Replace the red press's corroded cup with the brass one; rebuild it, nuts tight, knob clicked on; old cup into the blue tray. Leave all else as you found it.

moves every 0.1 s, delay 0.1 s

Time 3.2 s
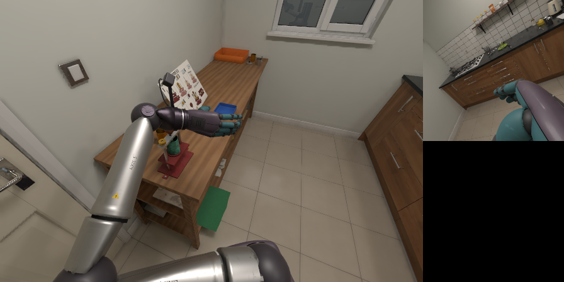C544 R511579363551534579584500445096t515488623i521606624m504606625r487607622l472604602e448597256

B526435551
B526435551
B526437549
B525440547
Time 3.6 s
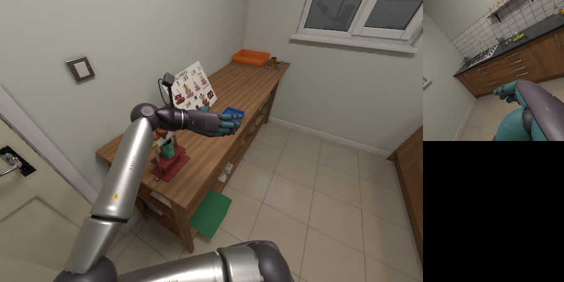C544 R510579363551534579584500445096t515488623i521606624m504606625r487607622l472604602e447598256

B523444544
B520449540
B517455534
B514463529
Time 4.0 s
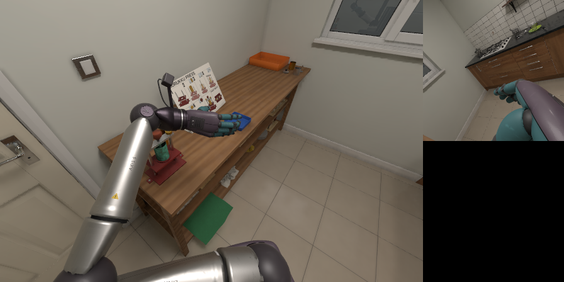C544 R510579363551534579584500445096t515488623i521606624m504606625r487607622l472604602e445598255

B511471522
B508480516
B504489508
hold
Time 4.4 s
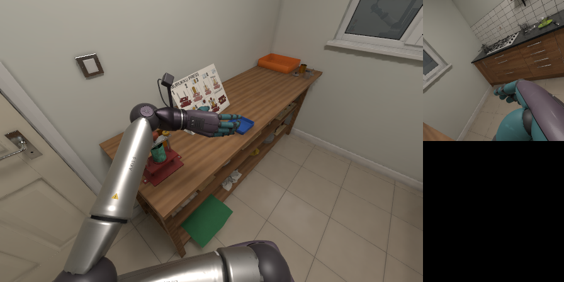C544 R510580362551534579584500445096t515488623i521606624m504606625r487607622l472604602e447598255

hold
hold
hold
hold
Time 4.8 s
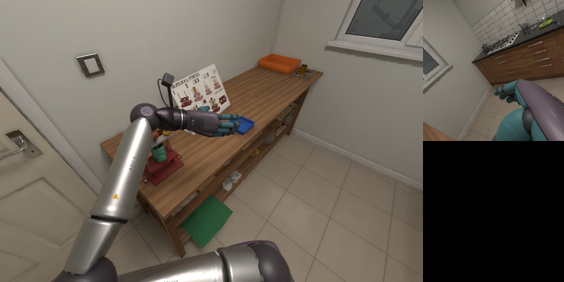C544 R511579363551534579584500445096t515488623i521606624m504606625r487607622l472604602e448597256

hold
Ri501500500r500492501l500499501
Ri502500500m501500500r500462496l502480507
Rm502500500r502438471l505448498
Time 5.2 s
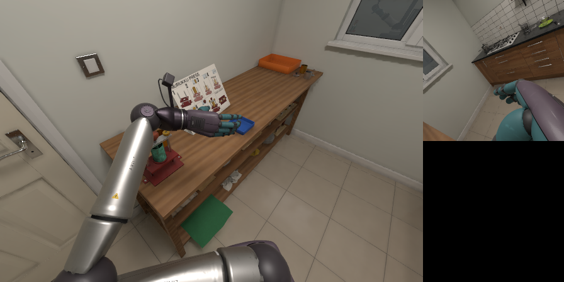C544 R511579363551534579584500445096t515488623i522605624m504606625r487592623l472598605e448597256

Rm502500500r502448450l507438471
Ri501500500r503476452l505461452
Rl502488464
Rl500501484
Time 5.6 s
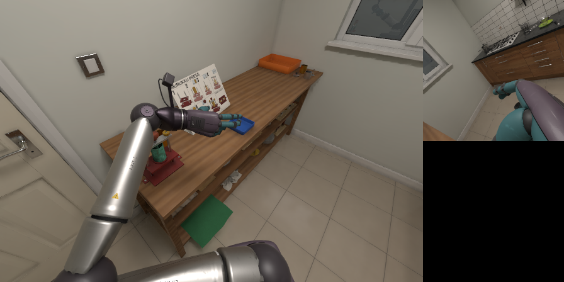C544 R511579363551534579584500445096t515488623i524605624m506606625r490540567l479538563e448597256

Rr500500498
Rl500501497
R502502500498501500500
R505505501495502500500e503490503
R508509503491504501500e506480506
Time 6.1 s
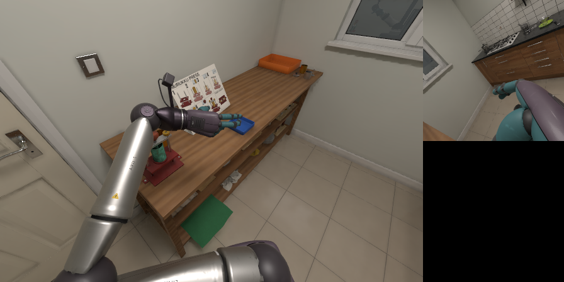C544 R511580363552535578583499445096t515488623i524605624m506606625r490540567l478540560e448597256

R510513504488505501500e509471509
R510515505485507501500e513464512
R509515505482507500500e517458514
R508513505480506500500e523452516
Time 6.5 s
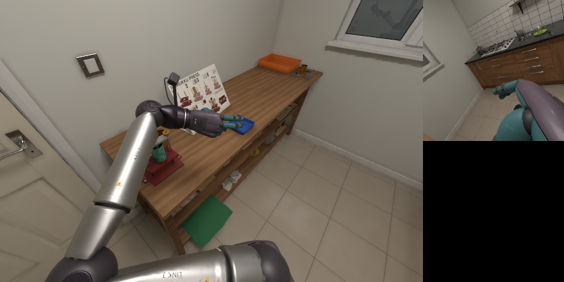C544 R514586364557548566579489440096t515488623i524605624m506606625r490540567l478540560e452585260

R506509504480505500500e528448516
R503504504481503500500e534447517
R500498503483502500500e539447516
R497490503485500500500e543449515
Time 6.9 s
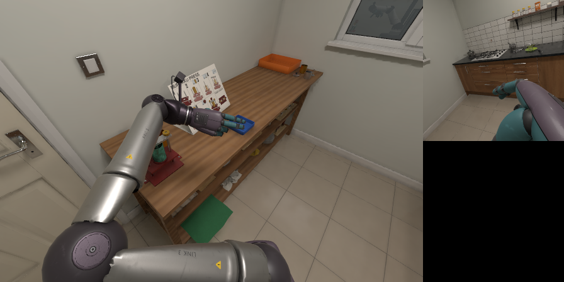C544 R515588365560560552576477440096t515488623i524605624m506606625r490540567l478540560e462567266

R496482502488498500500e546452513
R496476501492497501500e548456511
R496472499495497501500e547462508
R497469498498497501500e545468506
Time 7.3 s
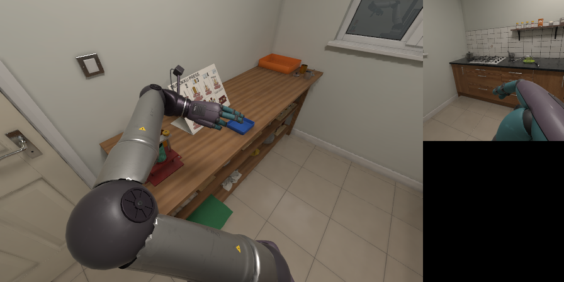C544 R513582365559568544578469445096t515488623i524605624m506606625r490540567l478540560e478552270

R499468497500497501500e541474504
R500470497501497501500e535479503
R502475496501498501500e528485501
R502482497501499501500e519490501
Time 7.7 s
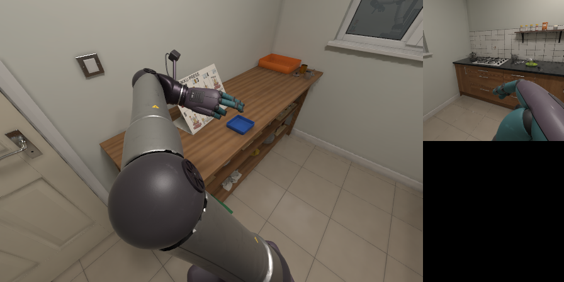C544 R512573365557568546580469448096t515488623i524605624m506606625r490540567l478540560e491544271

R502490497
R502495498501500500500
hold
hold
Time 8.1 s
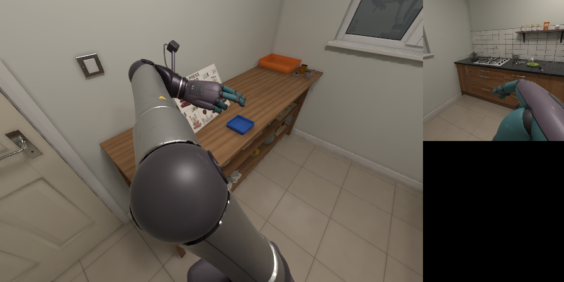C544 R512569364556568547580470448096t515488623i524605624m506606625r490540567l478540560e494543271

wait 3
R502499499
hold
hold
R502500499
R502501500499499501500
R502503501497498501500
R503505503494496502500e509496504
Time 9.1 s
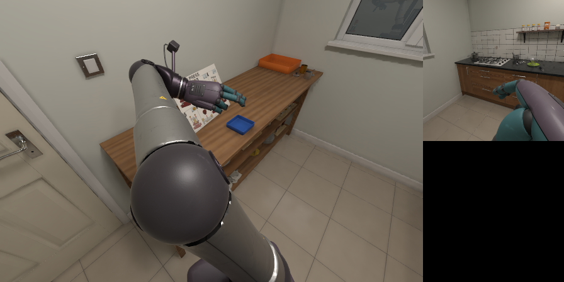C544 R512569364555569547581470449096t515488623i524605624m506606625r490540567l478540560e494542271

R503508505491494503500e514495507
R504510506488492504500e518493508
R504512506486490504500e520493508
R503512506484488505500e523492508
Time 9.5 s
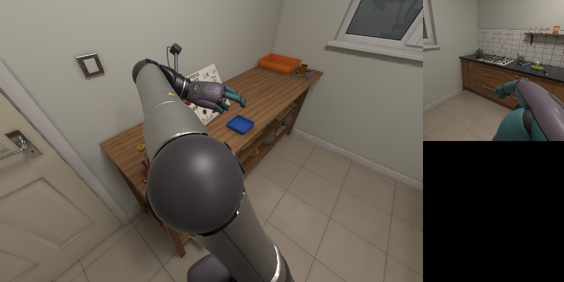C544 R513573366549576542586467460096t515488623i524605624m506606625r490540567l478540560e499540273

R502511505483486506500e526492507
R501509504482484506500e529491506
R499505502482482506500e532491503
R498501499483480506500e535492500
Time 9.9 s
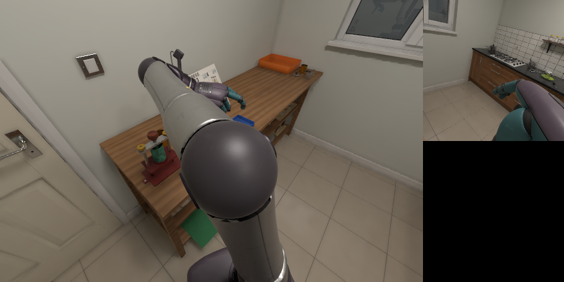C544 R512577368537587532593467483096t515488623i524605624m506606625r490540567l478540560e509537275

R496496496484478506500
R495490492486476505500e536493491
R494484489487475503500e536494487
R493479486490474501500e535495484
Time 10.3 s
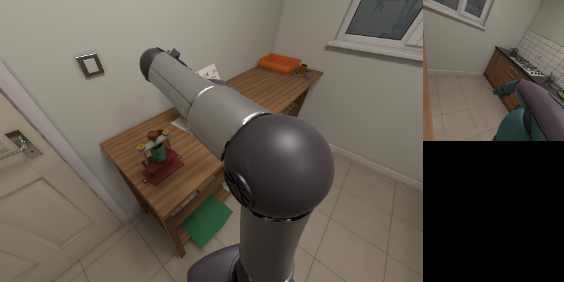C544 R510575366524594524595472515096t515488623i524605624m506606625r490540567l478540560e521535273

R491475482492474500500e531496480
R489471479494474498500
R489469476496475496500
R488469474498476493500e519501472
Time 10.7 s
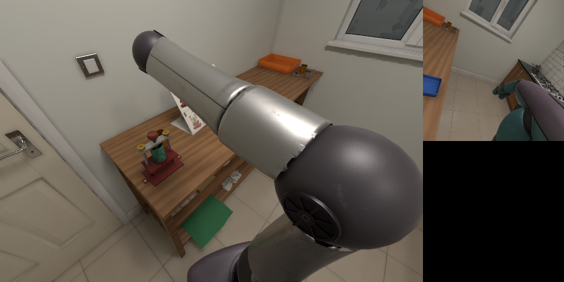C544 R505565358519596523583472548096t515488623i524605624m506606625r490540567l478540560e531534265

R488469472499478491500e515502472
R487470471500479490500e511502471
R486472471501481489500e508503472
R486476473501483489500e505503475
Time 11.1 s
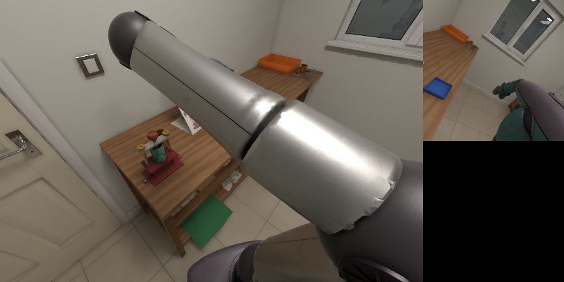C544 R501556350523593527568465565096t515488623i524605624m506606625r490540567l478540560e535535256

R488480476501486489500e502503478
R489483479501488490500e501503481
R491487482502491492500e500503484
R493491486501494494500e499502488
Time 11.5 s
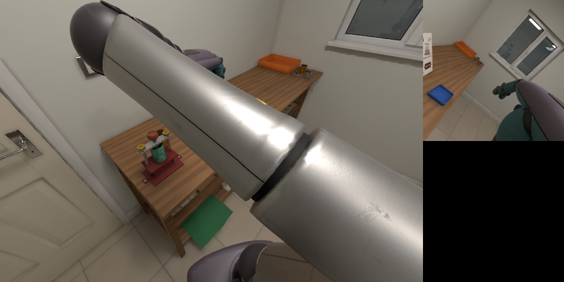C544 R497549343530590533552456573096t515488623i524605624m506606625r490540567l478540560e536536249

R496494491501496496500
R498497496
R500498498500499499500
hold
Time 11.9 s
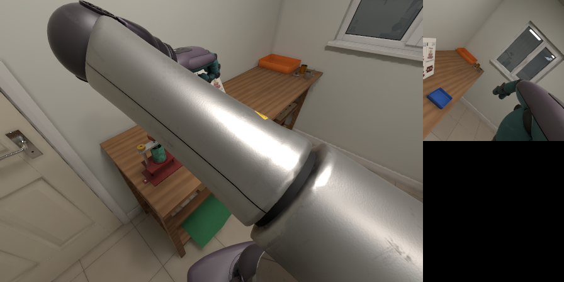C544 R495548340532588534548454575096t515488623i524605624m506606625r490540567l478540560e536536247

hold
R501500500
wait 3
R502500501
hold
hold
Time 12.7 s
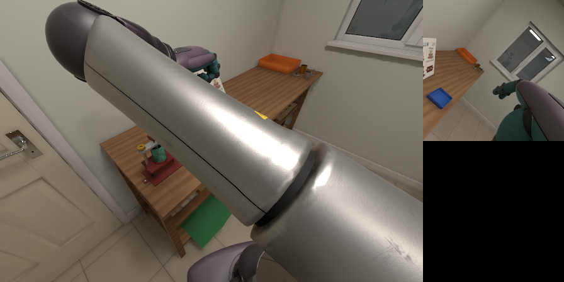C544 R495548341532588534548454575096t515488623i524605624m506606625r490540567l478540560e536536247

hold
R501500500
R500500501
R497502502499499499500
R493505506498497497500
R486510510497495496500
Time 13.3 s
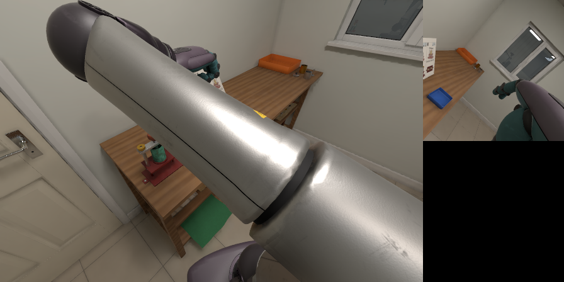C544 R494549341533588534546454576096t515488623i524605624m506606625r490540567l478540560e535536249

R480516515496493494500
R473521518494492493500
R468527521492490492500
R463531523491488492500
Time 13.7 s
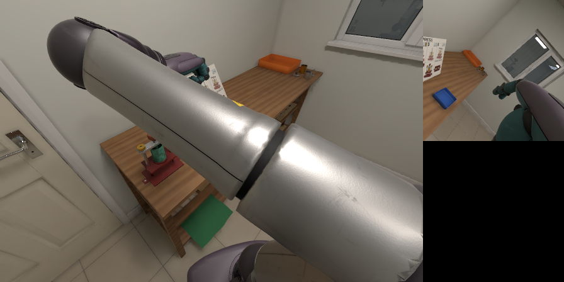C544 R486555347537588531536456582096t515488623i524605624m506606625r490540567l478540560e533534259

R460536523490485492500e489500547
R459540523489484493500e490503552
R459542523487483495500e493506558
R458543521486482497500e495510562
